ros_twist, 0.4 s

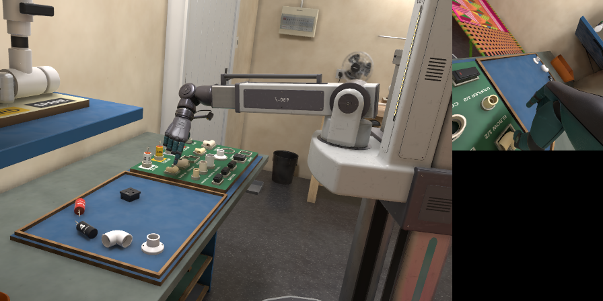R 570 -93 899, 14 -1 -99, 2 100 -1, 29, tips 15 15 122, 15 80 123, 6 36 87, -9 31 79, -18 32 70. Base. Camera 383 1162 1337, 2 -95 -30, -99 -5 11

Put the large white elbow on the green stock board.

twist: {linear: {x: 0.037, y: 0.251, z: 0.001}, angular: {x: 0.02, y: -0.12, z: 0.15}}
gripper: {position: 0.029}
thumb: {thumb_x: 0.000, thumb_y: 0.000, thumb_z: 0.000}
index: {index_x: 0.000, index_y: 0.000, index_z: 0.000}
middle: {middle_x: 0.000, middle_y: 0.000, middle_z: 0.000}
ring: {ring_x: 0.000, ring_y: 0.000, ring_z: 0.000}
little: {little_x: 0.000, little_y: 0.000, little_z: 0.000}
cmd_vel: {linear: {x: 0.000, y: 0.000}, angular: {z: 0.000}}
